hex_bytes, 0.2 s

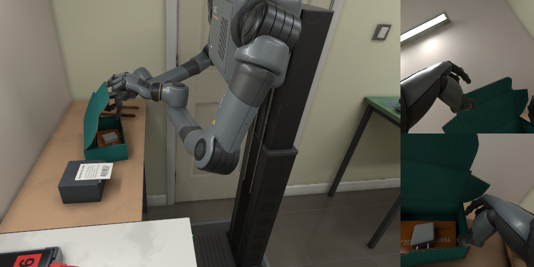R -359 552 978, -19 88 -43, -98 -17 8, 35, tips 16 12 123, 27 82 126, 6 44 75, -13 40 67. L -273 377 841, -84 53 12, 54 82 20, 26, tips 17 -17 124, 26 -75 125, 6 -44 75, -13 -40 67. Base. Camera 626, 3 53 85, 100 -6 0

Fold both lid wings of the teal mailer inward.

800800800800800800B6681A85F8088007AF7F18008007E58008007E5800800800800800800BB4800800800800800800800800800800800800800800800
